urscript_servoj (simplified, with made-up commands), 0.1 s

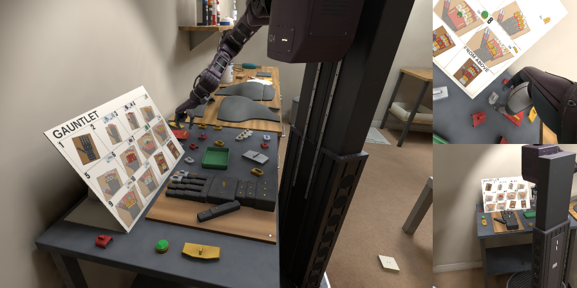R joints -3 66 -48 124 -2 -66 93, 328 -280 104, 0 0 -100, 92 -38 0, 18, tips 13 18 105, 13 61 106, 6 37 62, -8 34 55, -18 33 50. Torso joints 831. Base. Camera 465 569 478, -27 -84 -47, -95 30 2
servoj([-0.0467, 1.1486, -0.8295, 2.1653, -0.0302, -1.1472, 1.6192])
rq_move(197)
set_thumb([0.013, 0.018, 0.105])
set_index([0.013, 0.061, 0.106])
set_middle([0.006, 0.037, 0.062])
set_ring([-0.008, 0.034, 0.055])
set_little([-0.018, 0.033, 0.050])
set_torso([0.831])
set_base([0.000, 0.000, 0.0000])

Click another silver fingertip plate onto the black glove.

servoj([-0.0199, 1.0776, -0.8182, 1.9708, -0.0188, -1.0620, 1.6235])
rq_move(196)
set_ring([-0.008, 0.034, 0.056])
